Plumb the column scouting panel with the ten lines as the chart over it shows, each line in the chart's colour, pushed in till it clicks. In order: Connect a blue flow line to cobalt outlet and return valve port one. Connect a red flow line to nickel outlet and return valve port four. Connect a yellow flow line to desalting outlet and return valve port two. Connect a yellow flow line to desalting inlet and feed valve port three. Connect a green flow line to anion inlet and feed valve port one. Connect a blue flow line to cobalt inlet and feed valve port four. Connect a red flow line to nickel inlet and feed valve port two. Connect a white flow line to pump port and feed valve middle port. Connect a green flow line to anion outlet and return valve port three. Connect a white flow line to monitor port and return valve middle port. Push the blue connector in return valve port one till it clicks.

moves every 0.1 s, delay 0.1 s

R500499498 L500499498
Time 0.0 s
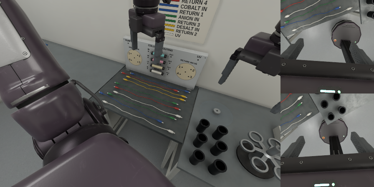C546 R563559302500600500561500421110e558494224 L502558349500600500561500420110e439493307 E552546

R500497498 L500497498
R500492498e499494502 L500492498e502493501
R499486498e501486502 L499485498e501485502
R499479498e500481502 L499478498e502479502
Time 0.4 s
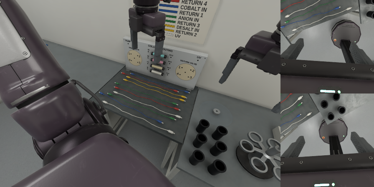C546 R563559302500600500561500421110e557494224 L502557349500600500560500420110e439493306 E552546

R499475498e496479503 L500474498e504477500
R500474498e494479503 L500473498e505476499
R500477498e497480503 L500477498e503478500
R500479498e500481502 L500480498e502480502
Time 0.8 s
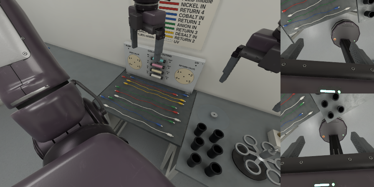C546 R563558302500600500561500421110e556494224 L502556349500600500561500420110e440492306 E552546

R500479498e499481502 L500479499e502480502
R500480498e499481502 L499479499e502480501
R499481498e500481502 L499480498e501480502
R499480498e500481502 L500479497e502480502
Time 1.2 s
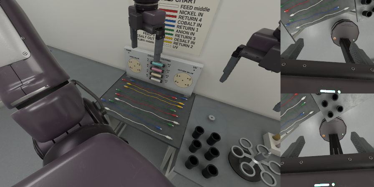C546 R563558302500600500561500421110e556494224 L502556349500600500560500420110e439492306 E552546

R500479498e500481503 L500479498e502480502
R500480498e501481503 L500480498e501480502
R499485498e504482502 L500484498e499481505
R499491498e504488502 L500490498e500488504
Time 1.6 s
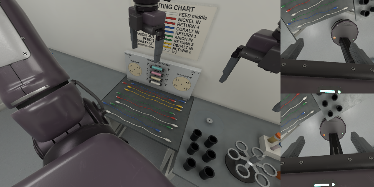C546 R563559302500600500561500421110e557494224 L502557349500600500560500420110e439493306 E552546

hold
hold
hold
hold
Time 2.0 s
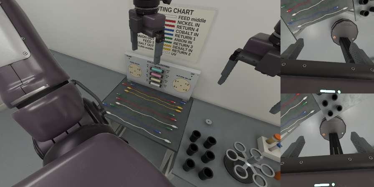C546 R563559302500600500561500421110e558494224 L502558349500600500560500420110e439493307 E552546

R500499497 L499499498
B501501501
B504506505
B509514511
B514523517
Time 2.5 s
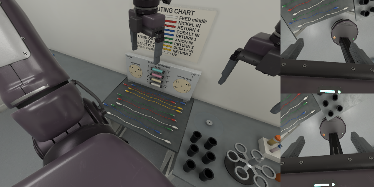C546 R563559303500600500561500421110e557494227 L502557349500600500560500420110e438493309 E552546

B519530522
B523536527
B527542532
B529547536
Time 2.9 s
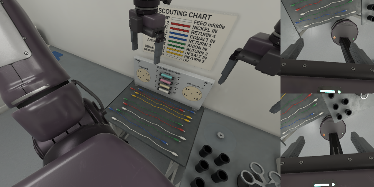C546 R563560303500600500561500421110e557494225 L502558349500600500560500420110e439493307 E552546

B531551538
B533553540
B534554541
B533555542
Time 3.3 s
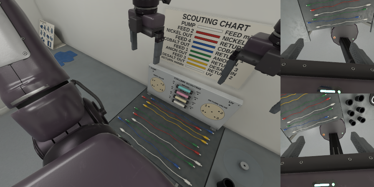C546 R563559302500600500561500421110e557494224 L502558349500600500560500420110e438493307 E552546

B533555541
B532553540
B530549537
B528544534
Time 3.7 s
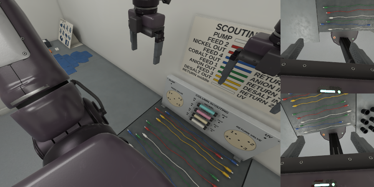C547 R563560302500600499561499421110e558494223 L502558348500600500561500420110e438493305 E552546

B525539530
B521533526
B517527520
B512519515
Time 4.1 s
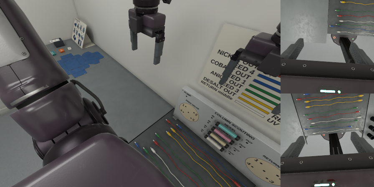C547 R564559301500600499561499421110e558494222 L502558348500600500560500420110e438493305 E552546

B507512509
hold
hold
hold
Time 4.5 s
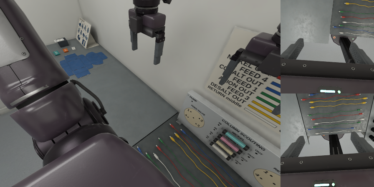C547 R564559301500600500561499421110e559494222 L502558348500600500560500420110e439493305 E552546

hold
hold
hold
hold
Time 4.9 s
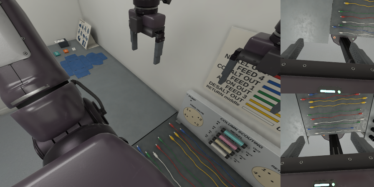C546 R563559303500600500561500421110e557494225 L502558349500600500560500420110e439493307 E552546

hold
hold
hold
E497500
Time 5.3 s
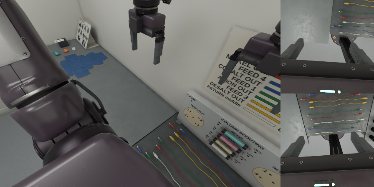C546 R563559302500600500561500421110e558494224 L502558348500600500560500420110e439493307 E552546

E480501
E451502
E417503
E389504
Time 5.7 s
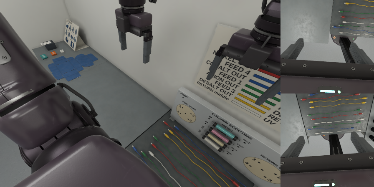C547 R550559313500600500573500432110e558494234 L482558348500600500573500432110e426493295 E543547

E372504
E369504
E382504
E409503
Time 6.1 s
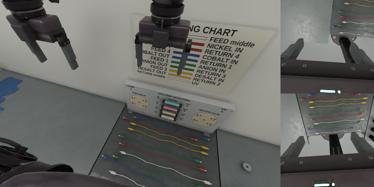C548 R499559328500600500598500481110e547494266 L423557322500600500598500480110e403492249 E511548

E445502
hold
hold
hold
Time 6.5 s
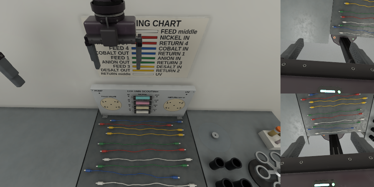C548 R481559327500600500600500499110e539493274 L407557306500600500600500499110e401492230 E500548

hold
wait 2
R499506502499496505460 L496506499503504501460e497503496
R497514507497491510460 L490513499505508502460
R496521511496487516460 L488521502508511503460
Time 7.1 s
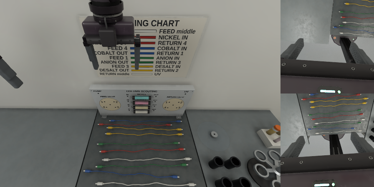C548 R480561328495600499600505504110e545496279 L405559306499600502600501495110e399494228 E500548

R494526516496483522500 L488528507512514503500
R493532521498482528460e555546543 L493534514515516502460
R493536523502484532460 L501537520516516501460
R496537524506489535460 L510537525517514499460
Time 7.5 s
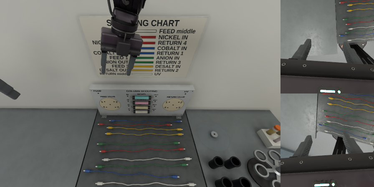C548 R477573336463592489588539527068e568514296 L400573311499598521596507475070e385508221 E500548

R499536522510494536460 L517535526517511498460e475534501
R503535517515499536500 L523532525516507496460e479531505
R507533511518505534500 L526530524515504493464e482531508
R513532503519511531500 L527528524515502491500
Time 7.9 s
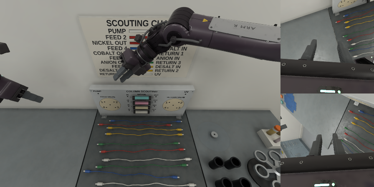C548 R476590345422562500556571543020e595543296 L408589323508589544592510462034e375523222 E500548

R518530497520517527500e544557470 L527527525515499490500
R524528492521523521500e537547465 L527528525514496489500
R531527489520528514500e528542465 L525529524513492488500
R539530488517532505500e520535469 L522532523511488487500
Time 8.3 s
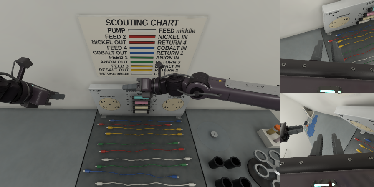C548 R484603344411526538543573552020e612565281 L420601335520576562594503466020e370535228 E500548

R546535488513535495500e511531476 L518535522509485487500
R547539489509535485500e501530487 L512538519507483488500
R545543490504533478500e489534499 L507542515505481489500
R539546493497530475500e478536511 L503546510503479491500
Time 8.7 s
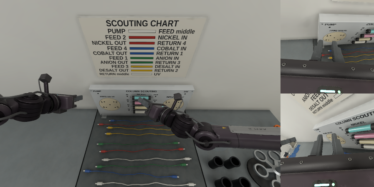C548 R504619340445524580575557534020e613578275 L427617345517563576598487488020e367553238 E500548

R535547496491527475500e467535519 L500547504501479494500
R537548499486526479500e466530518 L500548499498479497500
R541548501483527484500e473520515 L502548494497480499500
R547544501483525489500e490515499 L506546490496482501500
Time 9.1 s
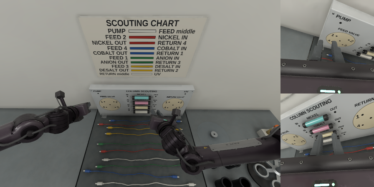C548 R522640338493550586595529491020e602590281 L429637347498562578596479519020e370575244 E500548

R551539498484522492500 L509544485494483502500
R552534492486519494500 L513540482492485504500
R549528488488515495500 L517535480491486506500
R542524488490512496500 L518528482492489506500
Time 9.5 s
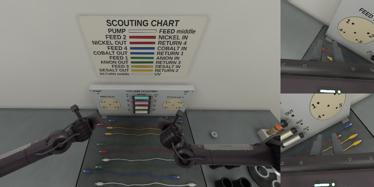C548 R543657337525567569589512457020e606598268 L433656340477569568589486544020e379594250 E500548

R536521489491511497500 L518522484493492505500
R527516491493509497500 L515516487494494504500
R519511493495506498500 L512511489495495504500
R510504497 L507505494
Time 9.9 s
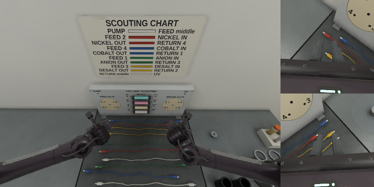C548 R557666332538574556582501443020e607603258 L439665334464574557583498555020e386600259 E500548

R502500498
L500500498
R499499499
hold
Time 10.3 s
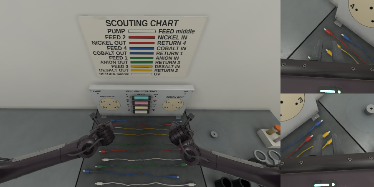C548 R559666332539575554581500442020e607604257 L441666333462574556583500556020e387600260 E500548

L500499499
L500499499499500500500
hold
R498499498 L500500498500500500500
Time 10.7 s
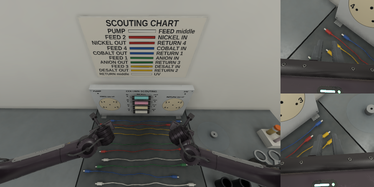C548 R559667332539574554581500442020e607604256 L441666333462575555583500556020e387601259 E500548

R498498498 L500499499
hold
hold
hold
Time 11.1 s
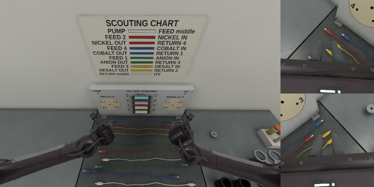C548 R559666332539574554581500442020e607603257 L441666333462574555583500556020e387600259 E500548

R501500503501503499500 L502500503500498500500
R502502509502507499500 L503502509500494500500
R503506519506510499500 L505507516500491500500
R505510526510512499500 L507511522501488500503
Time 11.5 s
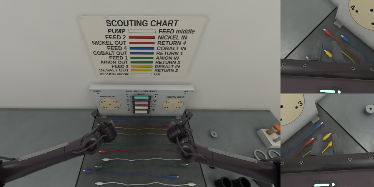C548 R560668337545572554576502435020e604604264 L442668338458574552578500563020e392605262 E500548

R508513532514512499500 L509515526501485500500
R509515533515512499500 L510517528501483499500
R509515528509512499500 L510514526501484499500
R508514522501513499500 L509511523500485499500
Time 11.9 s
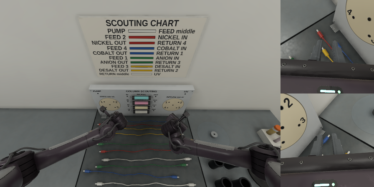C548 R563674351556560556562514423020e592607271 L446675349447574541560499580023e408612270 E500548

R506515514493515501500 L506509520499487500500
R503515508487516504505 L504511515499488500503
R502516504487515505500 L503514510500490500500
R501516502491513506500 L502517506500491501500
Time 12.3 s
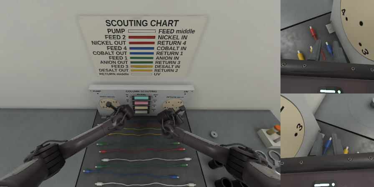C548 R566682356564570532542503409020e578615272 L448681357440575529544500590026e423615276 E500548

R500514500495510505500 L501516502501493501500
R500510499498506503500 L501512500501496500500
R499504499499503501500 L500506498
L500501498
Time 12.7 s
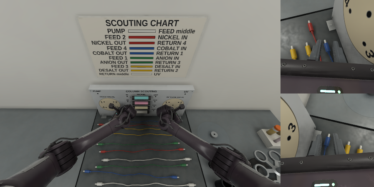C548 R566687356564574521532500405025e571617272 L448686358438574525537500593026e430615277 E500548

L500499499500500500500
R500498499
hold
hold
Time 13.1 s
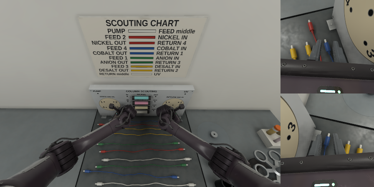C548 R565687356564574521532500405025e571617272 L449687358438574525537500593026e430615277 E500548

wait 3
L499499498
hold
hold
L499498499
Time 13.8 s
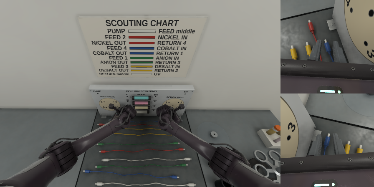C548 R566687356564574521532500405025e571617272 L448686357438574525537500593026e430615277 E500548

hold
R500499499 L500500499
R500502499 L500503500500499500500
R500506500501499500500 L500506500
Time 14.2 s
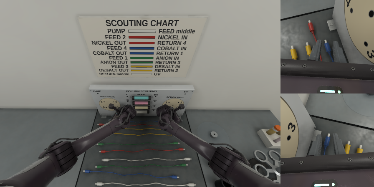C548 R566687356564574521532500405025e570617272 L448687358438574524537500593026e431615278 E500548

R499511500 L499509501501499500500
R499513500500499501500 L499513501501499500500
R499513500 L500513500500499500500
R500511499500499500500 L500511499
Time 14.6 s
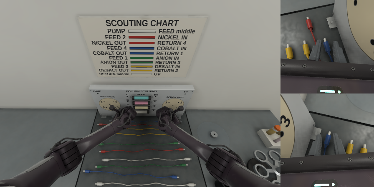C548 R565693357563575522533500406025e567619272 L448693358437574524535500594026e435616278 E500548

R500508499 L500508499
R500505499 L499505499
hold
hold
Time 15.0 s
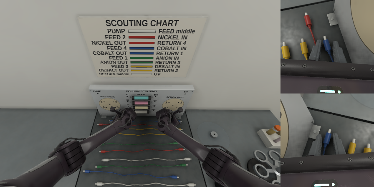C548 R565696357563574523534500406025e565619272 L448695358437574524535500594026e437616278 E500548

R500499499500500500475 L500499499500500500474
hold
hold
hold
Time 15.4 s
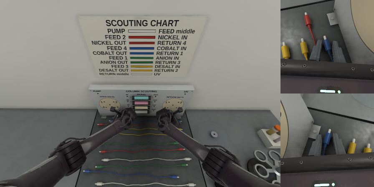C548 R565696357563575522534500406026e565619272 L448695359437574524535500594013e437616278 E500548

hold
hold
hold
hold
R499495498501499500500 L500495497
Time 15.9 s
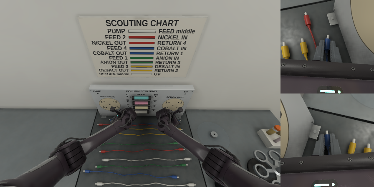C548 R565696357563574523534500406013e565619272 L448695359437574524535500594012e437616278 E500548

R498489496501498501500 L501489496501502499500
R497482493502496502500 L505482494502505498500
R495476490504493503500 L510475491504509498500
R494474486506488503500 L518471489507514497500
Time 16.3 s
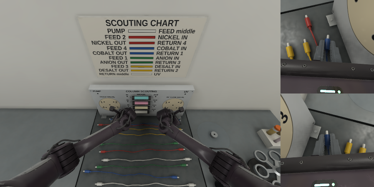C548 R564689354559575529540505408013e574619267 L451688356441575531543496590012e428616275 E500548

R492473484507485504500 L525470489509518496500
R491474483508483504500e539493475 L531469488510522495500
R490474483509482504500 L535469488512524495500
R489475482510481505500 L537469488513524495500e471475513
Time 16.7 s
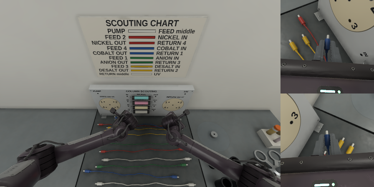C548 R560677348544574551561518423013e592616257 L464675352461571559568479570012e412611276 E500548

R489474481510481505500 L537469488512524494500e476470518
R489473481510481505500 L537469486512525494500e482467521
R488474482510481505500 L537469486512524494500e490466523
R488475485509480506500 L538471487509523495500e497473520
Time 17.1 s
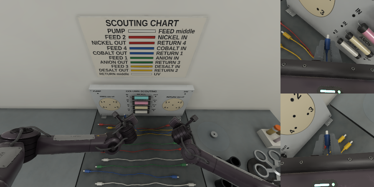C548 R555666340520567571578533447013e606609242 L480661346493560580585462536012e404596286 E500548

R489475490508480508500 L540473489506521496500e500483512
R490478498506480511500 L545478493501518498500e501502499
R490481506503479514500 L548483498495515500500e505520489
R491485513500479515500 L547489502491513502500
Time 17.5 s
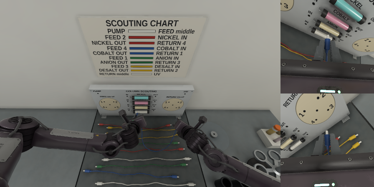C548 R550656339486560579583550476013e619593236 L500651344517559579591459511012e405595287 E500548

R492488518498480514500 L544492507490511503500
R491494522498483512500 L536499513492508504500
R489499525499486510500 L529506517494507503500
R488504525500491506500e488517519 L519510519497506502500
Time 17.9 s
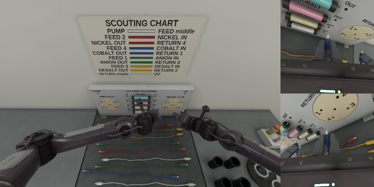C548 R546654348456556570576565496013e619590241 L517651349524569568593465503012e418609282 E500548

R489506523500495503500 L510510519499504501500
R491504516 L504506515
R495502509 L501503508
R499500503500500500500 L500500503501500500500
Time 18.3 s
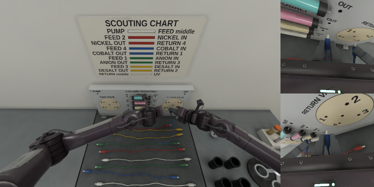C548 R543656355451555567574567500013e615596246 L520655355526570567594466500012e423609283 E500548

hold
hold
R499499499
hold
hold
